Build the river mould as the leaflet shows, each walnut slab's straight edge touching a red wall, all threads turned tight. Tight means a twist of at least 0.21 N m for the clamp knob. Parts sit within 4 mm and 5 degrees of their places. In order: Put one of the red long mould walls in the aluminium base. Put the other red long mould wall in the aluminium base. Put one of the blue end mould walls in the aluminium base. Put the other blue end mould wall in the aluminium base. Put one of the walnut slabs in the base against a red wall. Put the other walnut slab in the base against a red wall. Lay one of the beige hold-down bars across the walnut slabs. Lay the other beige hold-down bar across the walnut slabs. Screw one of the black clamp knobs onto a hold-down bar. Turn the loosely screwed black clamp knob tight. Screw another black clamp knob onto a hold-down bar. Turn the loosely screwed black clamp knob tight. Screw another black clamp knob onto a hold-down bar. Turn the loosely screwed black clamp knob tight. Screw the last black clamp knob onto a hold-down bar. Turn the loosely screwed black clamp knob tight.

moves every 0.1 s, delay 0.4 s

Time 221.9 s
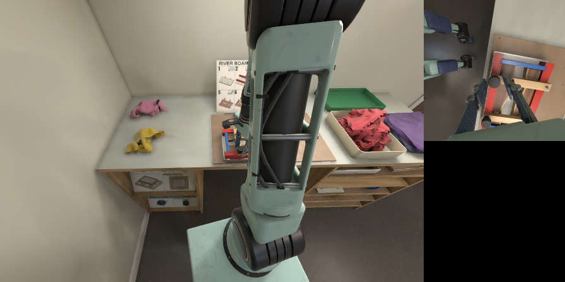C550 R533641358500600500453500588044e521504302

R500500500500442500500
R500500500500442500500
R500500500500441500500
R500500500500442500500
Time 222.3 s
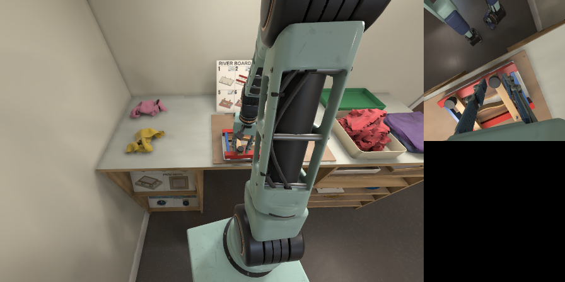C550 R533641358500600500400500507044e526504302

R500500500500442500500
R500500500500442500500
R500500500500456500475
hold
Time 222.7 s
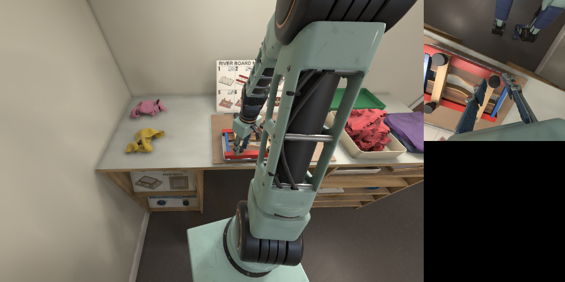C550 R533641358500600500432500426044e530504301

R500500500500511500500
R500501500500538500500
R500501500500554500500
R500501500500558500500
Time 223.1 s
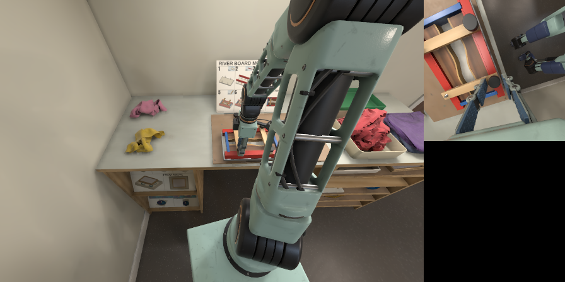C550 R533641358500600500498500400036e534504301

R500501500500559500500
R500501500500559500500
R500501500500559500500
R500501500500559500500
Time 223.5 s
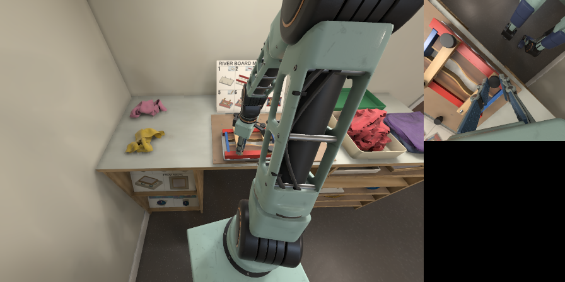C550 R533641358500600500443500418028e532504301

R500501500500558500500
R500501500500558500500
R500501500500558500500
R500501500501559500500
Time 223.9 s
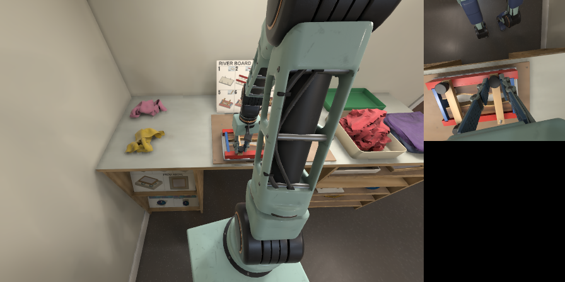C550 R533641358500600500401500483028e527504302

R500501500501558500500
R500501500500558500500
R500500500501558500500
R500500500501558500500
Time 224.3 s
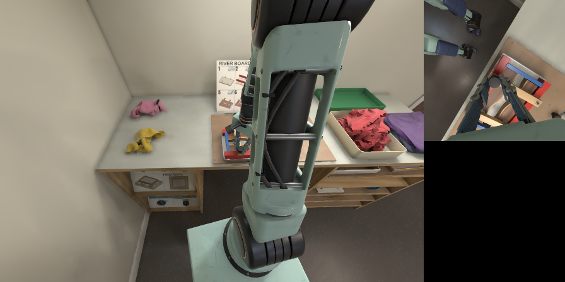C550 R533641358500600500432500574028e523504302

R500501500500559500500
R500500500501558500500
R500500500501558500500
R500500499500558500500e480505503
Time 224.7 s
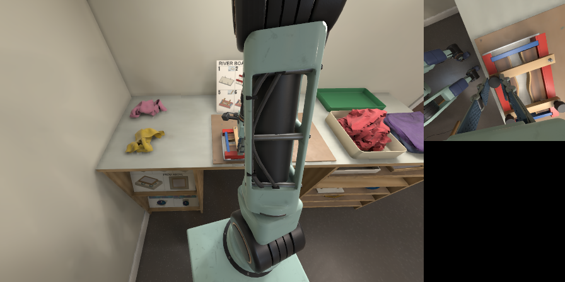C550 R533641358500600500516500599028e518505302

R500500499500558500500
R500500499500558499500
R500500500500545500500
R500500500500521500500
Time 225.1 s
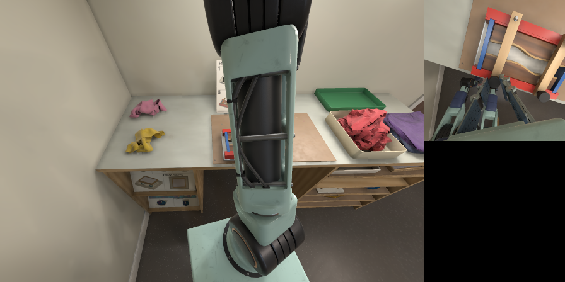C550 R533641358500600500581500559028e512506303

hold
hold
R500500499500500500510
R500500499500500500509
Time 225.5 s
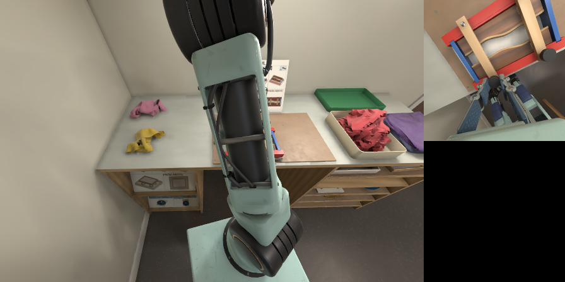C550 R533641358499600500598501482028e504509304

R500500500
hold
R500500500500496500507
R500500500500475500500
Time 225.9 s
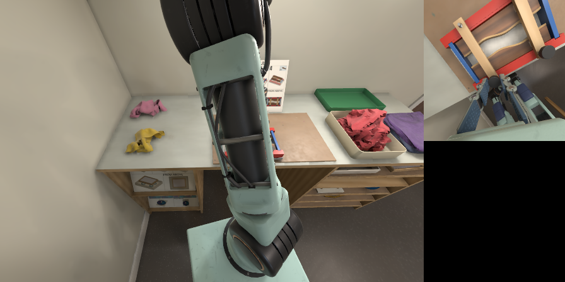C550 R533641358500600500597500478030e503509304

R501500500500453500500
R501500500500444500500
R500500500500442500500
R499500500500440500500
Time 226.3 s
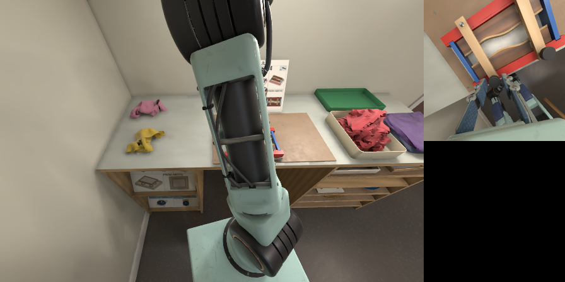C550 R533641358500600500599500486044e503509304

R500500500500441500500
R500500500500442500500
R500500500500442500500
R500500500500442500500
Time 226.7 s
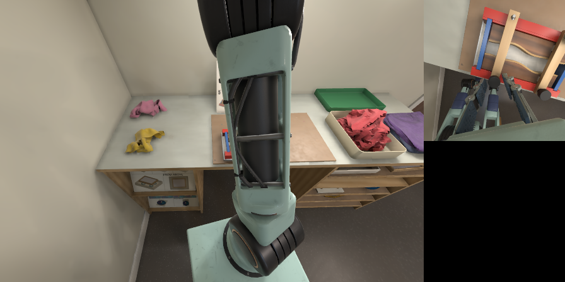C550 R533641358500600500576500565044e511507303

R500500500500442500500
R500500500500441500500
R500500500500441500500
R500500500500441500500
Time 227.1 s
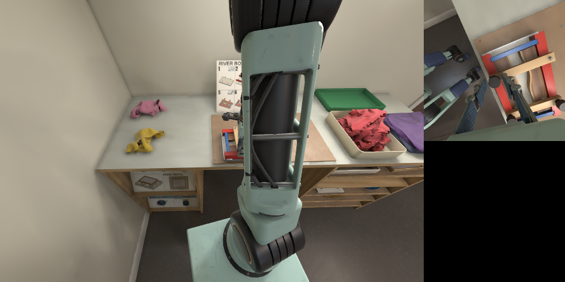C550 R533641358500600500496500600044e517505303

R500500500500442500500
R500500500500442499500
R500500500500441499500
R500500500499442500500
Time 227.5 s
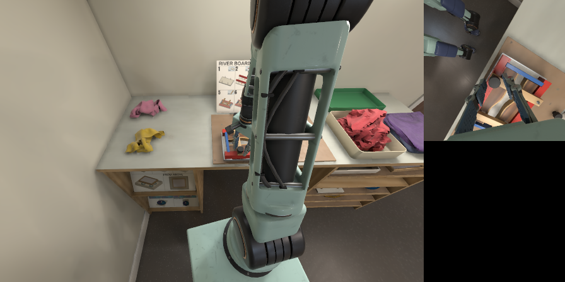C550 R533641358500600500419500559044e523504302

R500500500499442500500
R500500500500441500500
R500500500500441500500
R500500500500441500500
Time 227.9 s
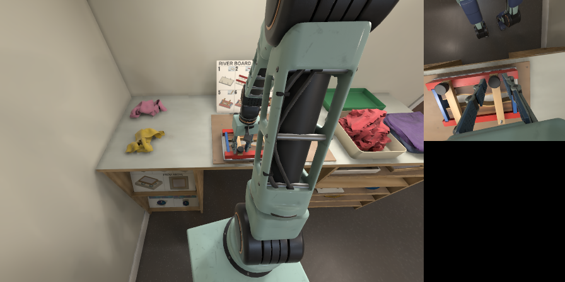C550 R533641358500600500403500474044e527504302

R500500500500447500475
R500500500500469500500
R500500500500495500500
R500500500500525500500
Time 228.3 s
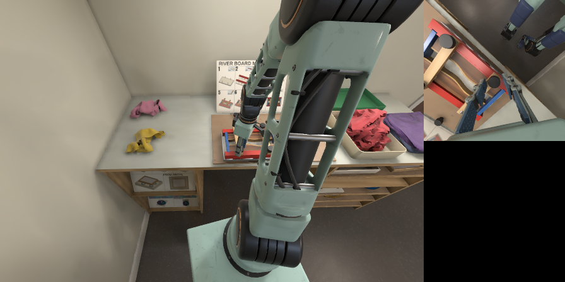C550 R533641358500600500451500413044e532504302

R500500500500548500500
R500500500500557500500
R500500500500558500500
R500500500500558500500
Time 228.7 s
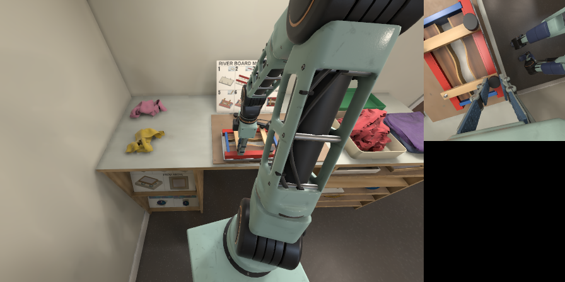C550 R533641358500600500490500400028e534504301

R500500500500558500500
R500500500500559500500
R500500500501558500500
R500500500501558500500
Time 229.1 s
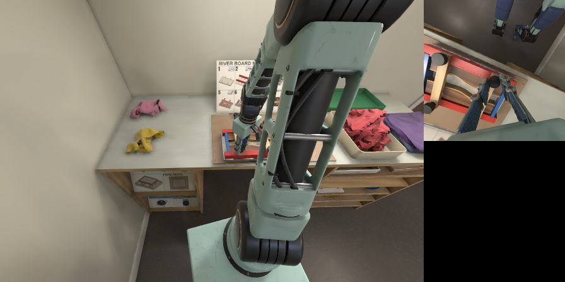C550 R533641358500600500419500442028e530504302

R500500500500558500500
R500500500500558500500
R500500500500558500500
R500500500500558500500
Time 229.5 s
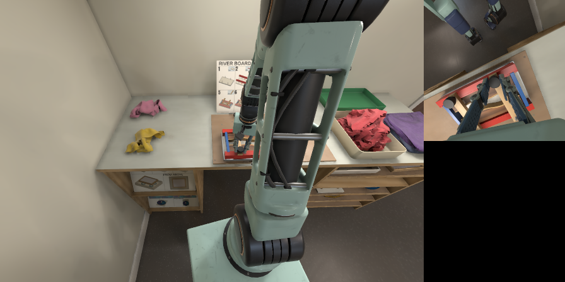C550 R533641358500600500401500516028e526504302

R500500500501558500500
R500500500501559500500
R500500500501558500500
R500500500501558500500
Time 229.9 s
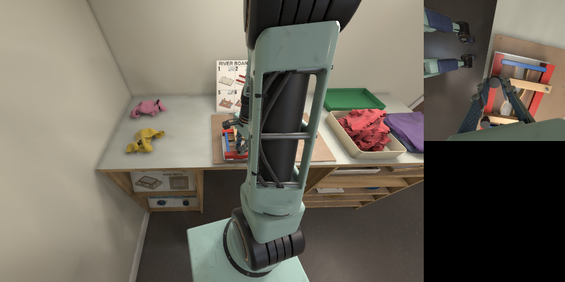C550 R533642358500600500460500592028e521505303

R500500500501559500500
R500500500501559499500
R500500499500557499500
R500500499500558499500
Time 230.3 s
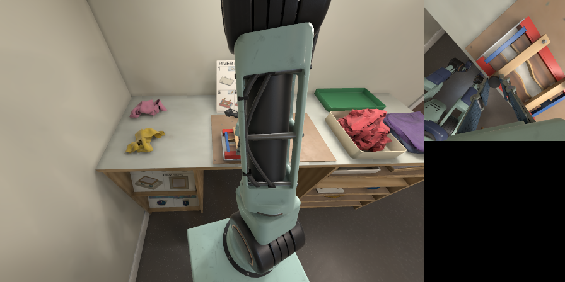C550 R533642358500600499537501593028e516506303

R500500499500554499500
R500500500500534499500
hold
hold
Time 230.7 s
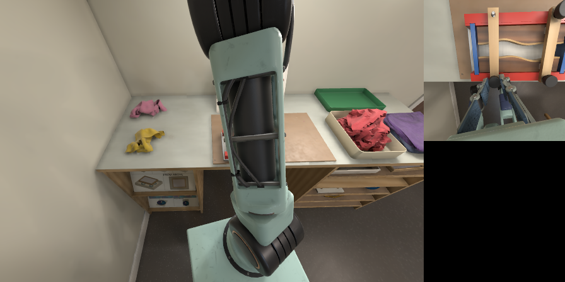C550 R533642358499600500598501519028e509507304

hold
R500500499500500499510
R500500499500500499509
hold
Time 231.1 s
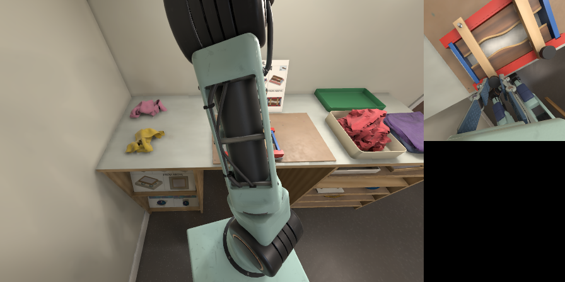C550 R533642358500600500598500478028e503509305

hold
R500500501500487500507
R500500500500463500500
R501500500500447500500
R501500500500442500500
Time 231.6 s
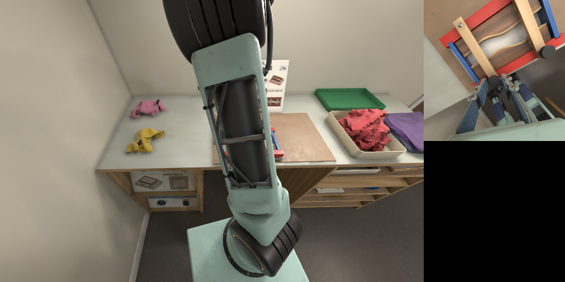C550 R533642358500600500598500478037e503509304

R500500500499441500500
R500500500499441500500
R500500501500442500500
R500499500500441500500
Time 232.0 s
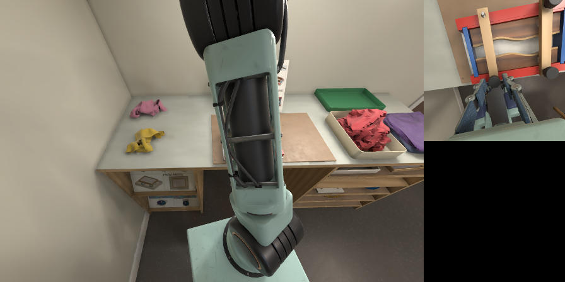C550 R533642358500600500597500526044e508507304

R500499499500442500500
R500500500500442500500
R500500500500441500500
R500500500499441500500
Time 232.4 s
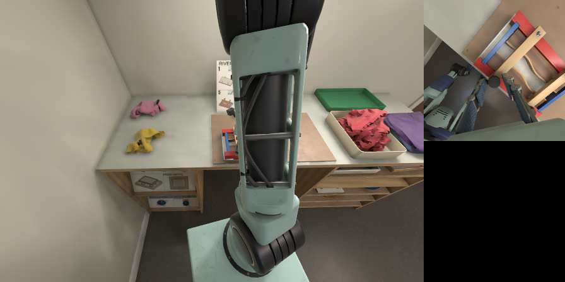C550 R533642358500600500540500592044e515506303

R500500500499442500500
R500500501500442500500
R500500500500441500500
R500500500500441500500
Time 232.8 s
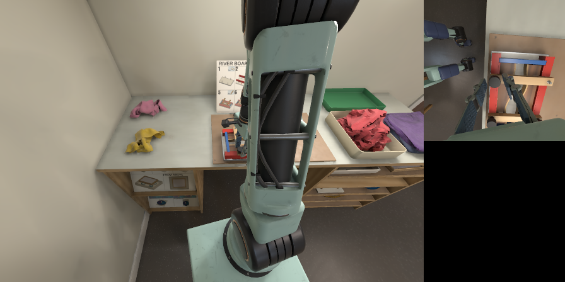C550 R533642358500600500453500588044e521505302

R500500500499441500500
R500500500499441500500
R500500500500442500500
R500500500500442500500
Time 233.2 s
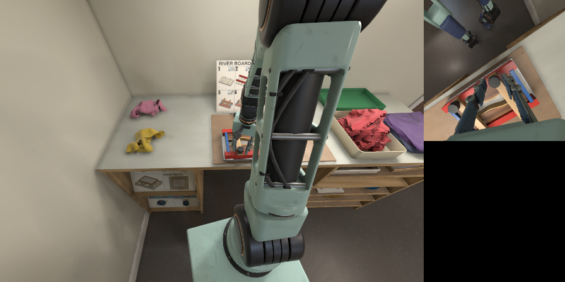C550 R533642358500600500402500518044e526504302

R500500500500442500500
R500500500500442500500
R500500500500456500475
hold
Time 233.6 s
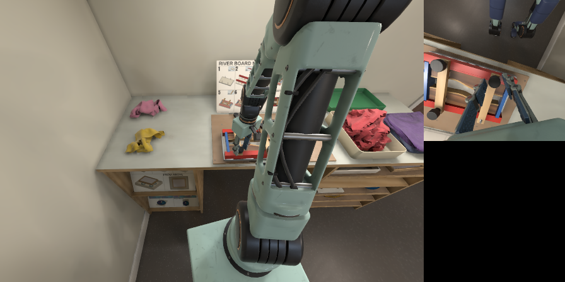C550 R533642358500600500425500434044e530504302

R500500500500511500500
R500500500500538500500
R500500500500554500500
R500500500500559500500
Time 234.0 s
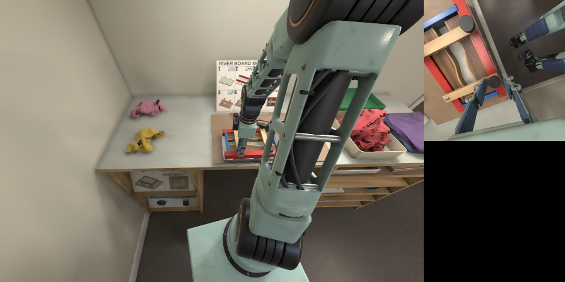C550 R533642358500600500495500400043e534504302

R500500500500558500500
R500500500500559500500
R500500500500559500500
R500500500500558500500
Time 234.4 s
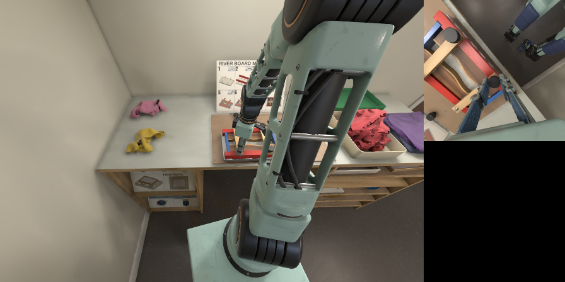C550 R533642358500600500462500408028e532504302

R500500500501557500500
R500500500501559500500
R500500500500559500500
R500500500500557500500
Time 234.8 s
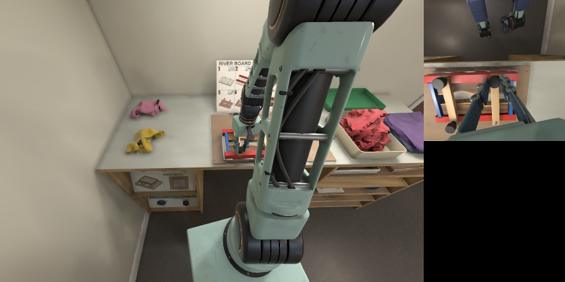C550 R533642358500600500404500472028e528504302

R500500500500558500500
R500500500500558500500
R500500500501558500500
R500500500501557500500
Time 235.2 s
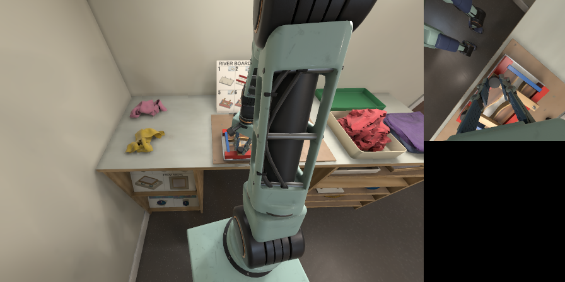C550 R533642358500600500425500566028e523505303

R500500500501558500500
R500500500501559500500
R500500500501558500500
R500500499500558499500
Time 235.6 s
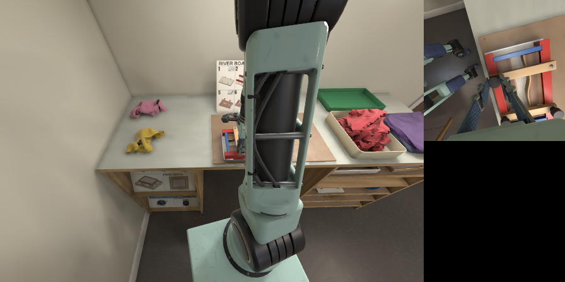C550 R533642358500600500504500600028e518505303

R500500499500558499500e478506502
R500500499500558499500
R500500499500545499500
R500500499500521499500
